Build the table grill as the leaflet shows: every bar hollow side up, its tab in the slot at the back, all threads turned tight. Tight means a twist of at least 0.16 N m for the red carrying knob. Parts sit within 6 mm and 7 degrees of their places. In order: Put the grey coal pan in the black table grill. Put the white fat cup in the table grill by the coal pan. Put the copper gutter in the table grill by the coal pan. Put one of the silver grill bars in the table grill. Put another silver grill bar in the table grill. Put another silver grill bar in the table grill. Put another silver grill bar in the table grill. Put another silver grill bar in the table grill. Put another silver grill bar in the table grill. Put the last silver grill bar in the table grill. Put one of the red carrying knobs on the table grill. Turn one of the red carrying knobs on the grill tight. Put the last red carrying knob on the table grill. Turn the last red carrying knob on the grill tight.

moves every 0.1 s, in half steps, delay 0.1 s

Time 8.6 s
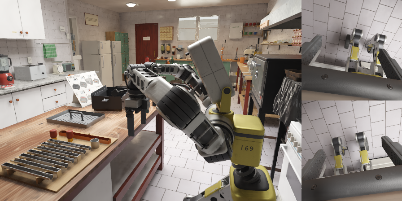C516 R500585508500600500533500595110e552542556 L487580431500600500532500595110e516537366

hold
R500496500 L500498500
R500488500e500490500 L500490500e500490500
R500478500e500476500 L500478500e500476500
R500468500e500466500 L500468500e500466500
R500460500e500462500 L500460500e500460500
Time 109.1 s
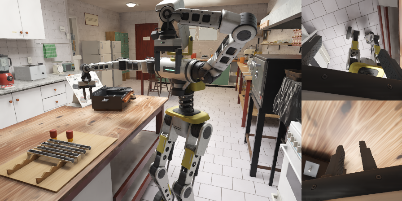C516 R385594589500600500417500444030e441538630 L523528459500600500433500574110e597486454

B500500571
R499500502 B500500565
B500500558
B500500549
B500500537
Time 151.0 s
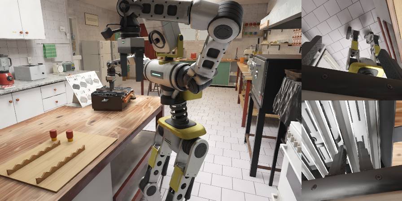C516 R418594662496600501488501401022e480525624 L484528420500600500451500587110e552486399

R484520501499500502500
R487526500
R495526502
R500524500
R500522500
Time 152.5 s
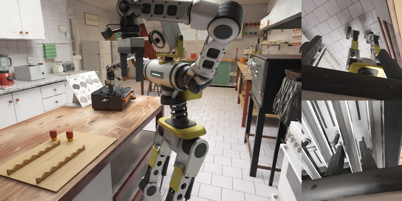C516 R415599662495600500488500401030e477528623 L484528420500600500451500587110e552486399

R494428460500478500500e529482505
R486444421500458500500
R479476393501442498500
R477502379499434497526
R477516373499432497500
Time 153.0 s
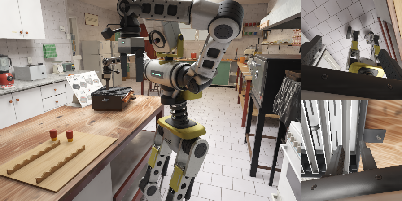C516 R412588644496600500523501403030e483523624 L484528420500600500451500587110e552486399

R477520373498432499500
R476520372498432499500
R476518372498432499500e464518497
R477518373500432500500e460520495
R477518375500432500500e445526490
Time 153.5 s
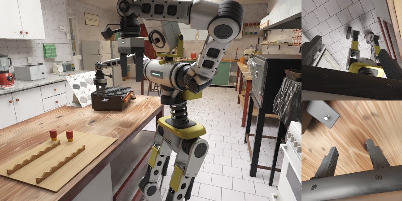C516 R406593610498600498576500436056e478524623 L484528420500600500451500587110e552486399

R477518375501432498500
R475516374500432500500
R477518373500432500500
R477518375500432500500
R477518375500432500500
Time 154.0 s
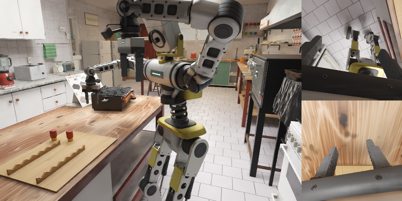C516 R400598575500600498600500495056e461532618 L484528420500600500451500587110e552485399

R477516375500434500500
R477516375502434501500
R477518375502432501500
R475518374500432500500
R475516374499432502500
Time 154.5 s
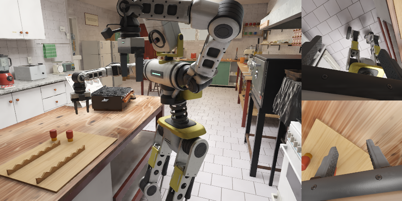C516 R394602541501600499583499556056e439543601 L484528420500600500451500587110e552485399

R476516376499434502500
R478516382501436503500
R481514399501444503500
R485510418499456502500
R490506456499476502500
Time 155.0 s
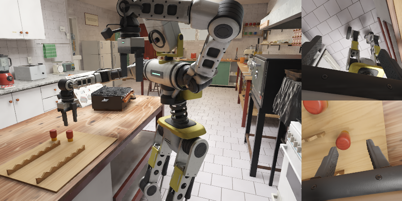C516 R388607508500600500535500594056e423551571 L484528420500600500451500587110e552485399

R496502485
R500500500
R502500501498500499500
hold
R500500500500500500500
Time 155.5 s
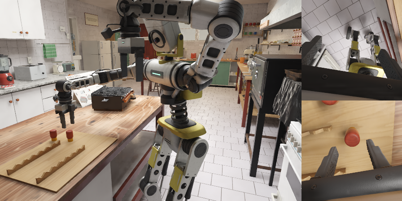C516 R387607506500600500532500595056e423551569 L484528420500600500451500587110e552485399

R499506502
R499532502
R501562503
R499570502
R499562502
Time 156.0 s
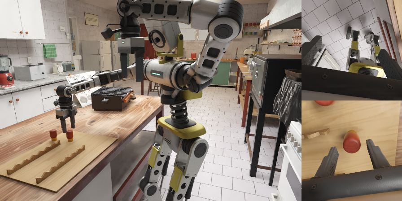C516 R387618507500600500532500595056e424555569 L484528420500600500451500587110e552485399

R500536500
R500512500500500500460
R500500500500500500460
R500498500500500500461
R500498500
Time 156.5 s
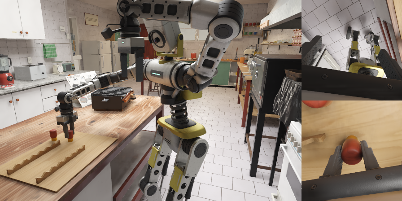C516 R387622507500600500532500595035e424557568 L484528420500600500451500587110e552485399

R500492500
R500464500
R500432504
R505414531
R513418563
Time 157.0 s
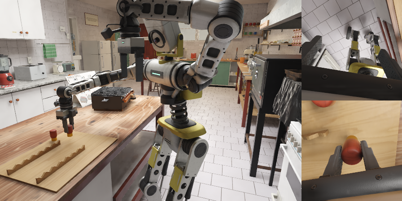C516 R387612508500600500532500595035e423554570 L484528420500600500451500587110e552485399

R518444594
R521470616
R522484623
R522486623
R524484624
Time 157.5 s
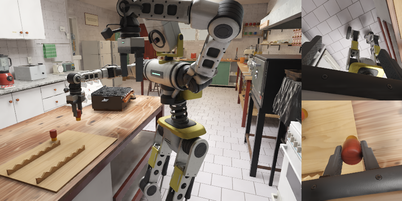C516 R392601536500600500532500595035e432546593 L484528420500600500451500587110e552485399

R524484624
R522484623
R522484623
R522484623
R522484623e575468542
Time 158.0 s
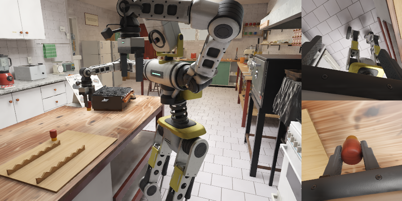C516 R399596573500600500532500595035e456533616 L484528420500600500451500587110e552485399

R522484623e574478534
R522482623e571476527
R522484623e561478520
R522484623
R521484620
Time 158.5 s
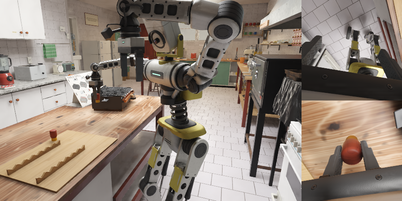C516 R405592606500600499532501595035e475527623 L484528420500600500451500587110e552485399

R522486618502498501500
R519486601
R514488579
R507494543
R502498514
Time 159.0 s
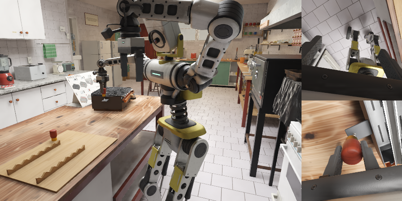C516 R409589630499600500531500595035e481525624 L484528420500600500451500587110e552485399

R500500500
hold
hold
hold
R498516499498500499500
R498530499
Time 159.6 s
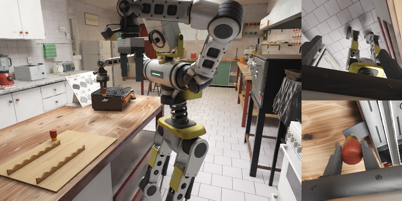C516 R409590630500600500531500595035e480525624 L484528420500600500451500587110e552485399

R498530499
R500524500
R502522501
R500520500
R500512500
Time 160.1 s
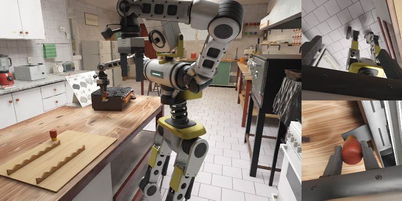C516 R409597630500600500531500595035e479526624 L484528420500600500451500587110e552485399

hold
hold
R500504500500550500500e502506501
R500504500500598500500
R500504500500616500500
R498504499498620499500
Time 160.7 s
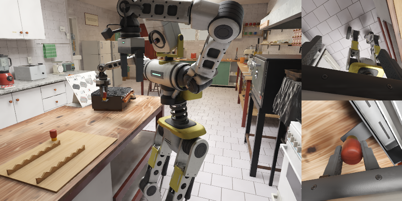C516 R409597630500600500570500571035e479525624 L484528420500600500451500587110e552486399

R498504499498620499500e498498499
R498502499500620500500
R498502499500620500500
R498502499500620500500e498496499
R498502499500620500500
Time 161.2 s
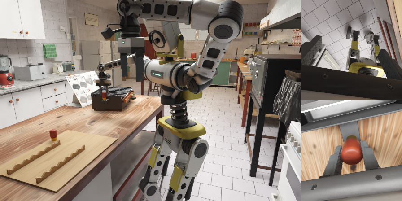C516 R409597630500600500598500479035e479524623 L484528420500600500451500587110e552486399

R498502499500620500500
R498502499498618499500
R498502499498618499500e494498499
R498502499498620499500
R498502499498620499500
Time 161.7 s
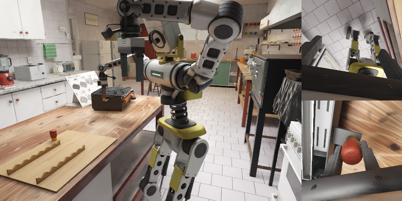C516 R409597630500600500515500401035e478522623 L484528420500600500451500587110e552486399

R498502499498620499500e498498499
R498502499498620499500
R497502501500620500500
R497502501500620500500
R497502501500620500500e496496498
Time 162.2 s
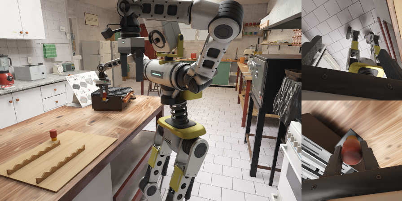C516 R409597630500600500418500443035e477520622 L484528420500600500451500587110e552486399

R497502501500618500500
R497502501500618500500
R497502501500618500500
R497502501500618500500e496494498
R499502502500618500500
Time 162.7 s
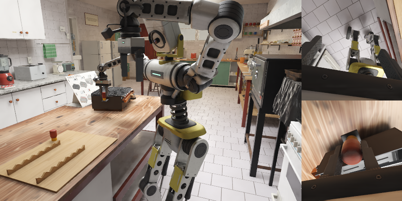C516 R409597630500600500412500548035e476518622 L484528420500600500451500587110e552486399

R500502500500620500500
R500502500498612499500
R500502500498568499500e498500499
R500500500500524500500
hold
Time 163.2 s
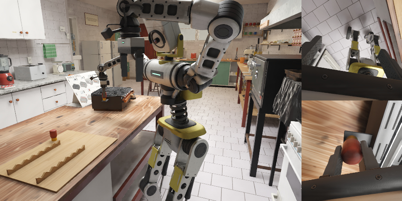C516 R409597630500600500479500598035e476516621 L484529420500600500451500587110e552486399

hold
R500502500500500500512
hold
hold
hold
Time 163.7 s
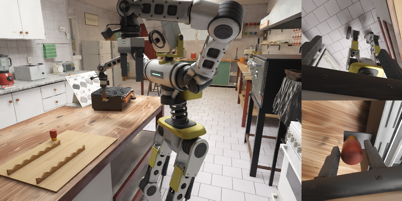C516 R409598630500600500480500598047e476516621 L484528420500600500451500587110e552486399

R500500500500492500500
R500500500500450500500
R500500500500406500500
R498500499500384500500
R498500499500380500500e505514504
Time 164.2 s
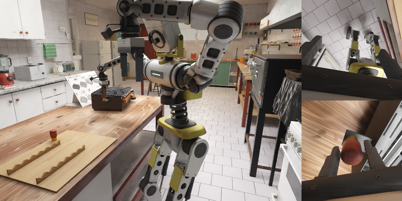C516 R409598630500600500438500578047e476517621 L484528420500600500451500587110e552486399

R500500500500380500500
R500500500500380500500
R502500501500380500500
R500500500500380500500e505514504
R500498500499382502500
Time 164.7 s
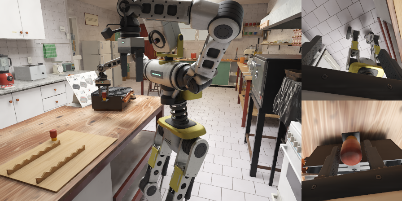C516 R409598630500600500403500477047e477520622 L484528420500600500451500587110e552486399

R500500500499382502500
R500500500500380500500
R500500500502380501500e501510503
R500500500499380502500
R500500500499380502500
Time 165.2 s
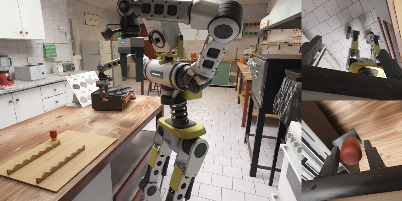C516 R409598630500600500478500403047e478522623 L484528420500600500451500587110e552486399

R500500500500380500500
R500500500500380500500e504508502
R500500500500380500500
R500500500500380500500
R500500500500380500500e504510502
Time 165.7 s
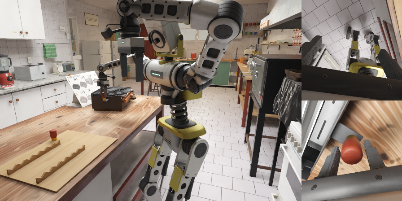C516 R409597630500600500571500429047e478523623 L484528420500600500451500587110e552486399

R500500500499382502500
R500500500499382502500
R500500500500388500460
R500500500500430500460
R499500502500474500460
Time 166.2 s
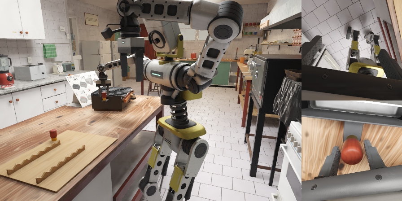C516 R409597630500600500593500537035e479525623 L484528420500600500451500587110e552486399

R497500501500496500490
R497500501500508500490
R497500501500550500490e502504501
R497500501500596500500
R497500501500618500500
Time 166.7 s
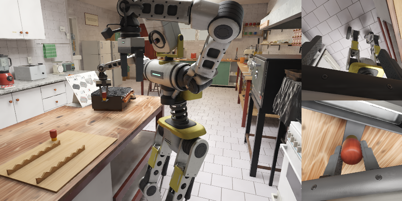C516 R409598630500600499598500518034e479525624 L484528420500600500451500587110e552486399

R497500501500622500500e498496499
R499500502500622500500
R499500502501622498500
R500500500501622498500e496494498
R500500500500622500500
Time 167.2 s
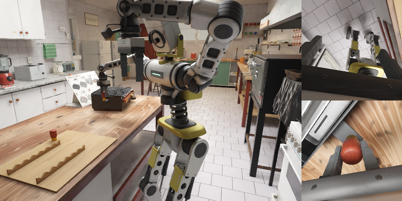C516 R409598630500600500559500420034e478523623 L484528420500600500451500587110e552486399

R500500500500622500500
R500500500500620500500e498496499
R500500500500620500500
R500500500498620499500
R500498500498620499500
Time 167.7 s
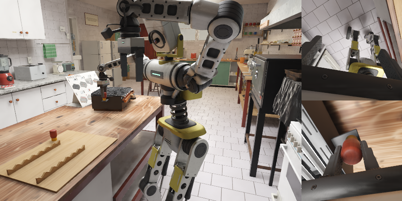C516 R409598630500600500463500407034e478522623 L484528420500600500451500587110e552486399

R498498499500620500500e496496498
R498498499500620500500
R498498499500620500500
R498498499500620500500
R498498499498620499500e496494498
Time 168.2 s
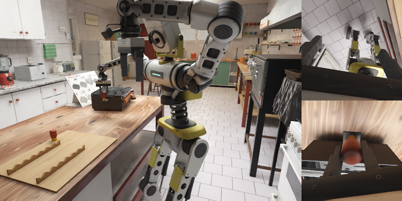C516 R409598630500600500400500493034e477519622 L484528420500600500451500587110e552486399

R498498499498620499500
R498498499500620500500
R498498499500620500500e495494497
R498498499498612499500
R498498499498570499500
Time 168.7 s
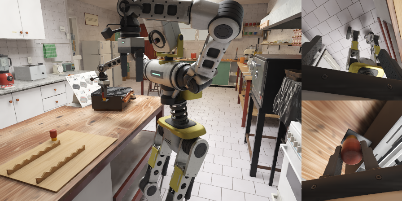C516 R409598630500600500460500592034e476516621 L484528420500600500451500587110e552486399

hold
R498498499500504500500
hold
hold
R498498499499498502512
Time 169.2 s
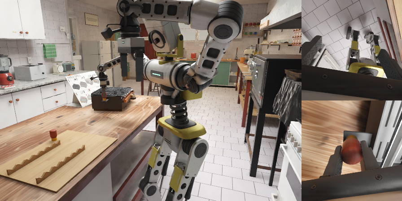C516 R409598630500600500480500598034e476516621 L484528420500600500451500587110e552486399

hold
hold
hold
R500500500501492498500
R500500500500450500500
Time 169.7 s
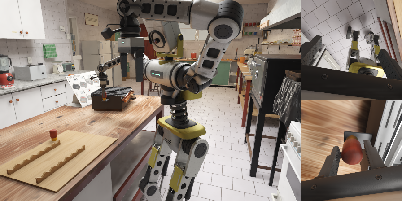C516 R409597630500600500477500597046e476516621 L484528420500600500451500587110e552486399

R500502500500406500500
R500500500500386500500e505512504
R500500500500380500500
R500500500500380500500
R500500500500380500500e503512503
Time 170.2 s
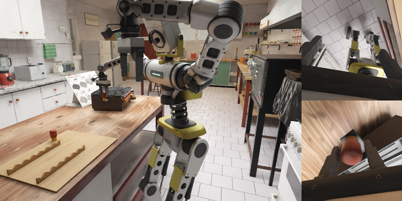C516 R409597630500600499410500543046e476518622 L484528420500600500451500587110e552486399

R500500500500380500500
R500500500499380502500
R500500500499380502500e507510503
R500500500502380501500
R500500500502380501500
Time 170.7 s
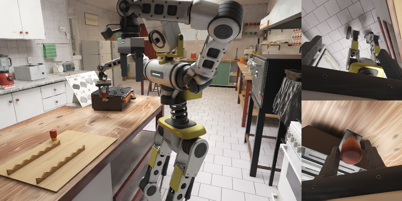C516 R409597630500600500430500429046e477521623 L484528420500600500451500587110e552486399

R500500500500382500500
R501500503500382500500e503514503
R499500502500380500500
R500500500499380502500
R501500498500380500500
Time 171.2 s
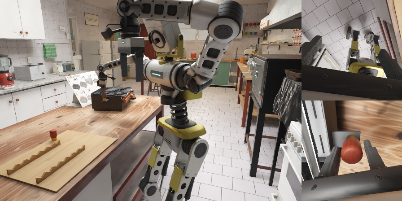C516 R409597630500600500522500403046e478523623 L484528420500600500451500587110e552486399

R500500500500380500500
R500500500500380500500e501512503
R500500500500380500500
R500500500499380502500
R500500500500380500500
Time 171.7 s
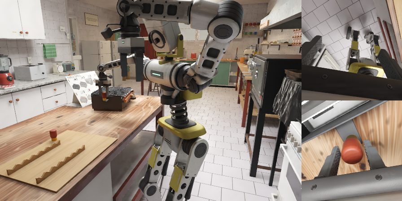C516 R409597630500600500599500489046e479524623 L484528420500600500451500587110e552486399

R500500500500390500460e504510502
R500500500500430500460
R500500500500474500460
R498500499500496500490
R498500499500510500490
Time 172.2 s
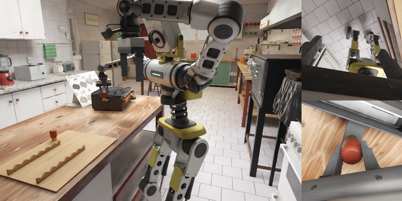C516 R409597630500600500591500542035e479526624 L484528420500600500451500587110e552486399

R498500499500550500490
R498500499500594500500
R498500499500616500500
R498500499500620500500e498496499
R498500499500620500500
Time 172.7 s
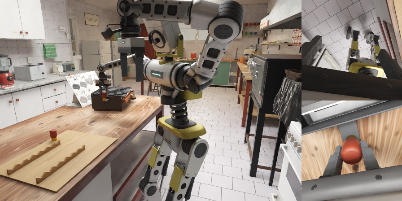C516 R409597630500600500593500463035e479524623 L484528420500600500451500587110e552486399

R498500499500620500500
R498500499500620500500e498496499
R498500499500620500500
R498500499498620499500
R498500499498620499500
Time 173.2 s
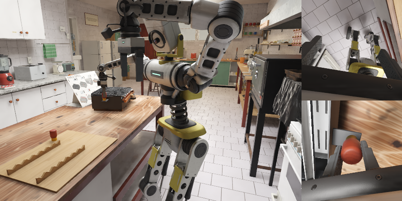C516 R409598630500600500507500400035e478522623 L484528420500600500451500587110e552486399

R498500499500620500500e498498499
R498500499500620500500
R498500499500620500500
R498500499500620500500
R498500499500620500500e501494498
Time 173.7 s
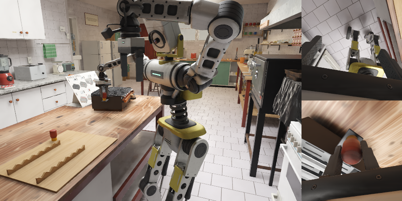C516 R409598630500600500413500450035e477520622 L484528420500600500451500587110e552486399

R498500499500620500500
R498500499500620500500
R498498499500620500500
R498498499500620500500e501494498
R498498499500620500500
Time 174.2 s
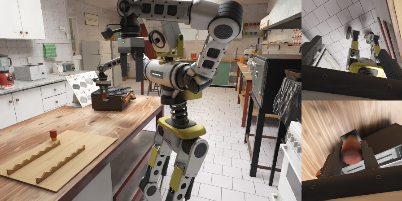C516 R409598630500600500418500557035e476518622 L484528420500600500451500587110e552486399

R498498499500620500500
R498498499500612500500
R498498499500570500500
R498498499500526500500
hold
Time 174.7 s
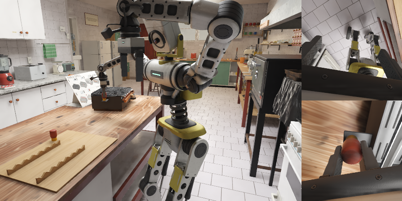C516 R409598630500600500480500598035e475516621 L484528420500600500451500587110e552486399

hold
R498498499499500502512
hold
R500498500500498500500
hold
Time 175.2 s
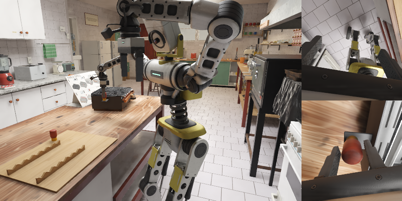C516 R409597630499600500480500598047e475515621 L484528420500600500451500587110e552486399

R500502500500492500500
R500502500500450500500e505512504
R500500500500404500500
R500500500500384500500
R500500500500382500500
